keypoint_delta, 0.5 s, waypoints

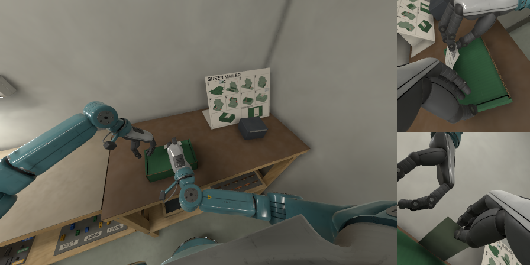R -109 444 335, -27 53 81, -16 -85 50, 0, tips 15 43 123, 22 53 124, 4 54 125. L -223 457 307, -18 97 -19, -79 -25 -55, 21, tips 15 -28 124, 21 -65 125, 4 -65 125. Base. Head -16 47. Camera 585, 0 73 68, 100 0 0

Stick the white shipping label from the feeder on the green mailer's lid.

R507534480500504497499497502t501514495i499490496m500495497 L527511508496498497503500502t500501500i500500500m500500500 B500500500 E500500
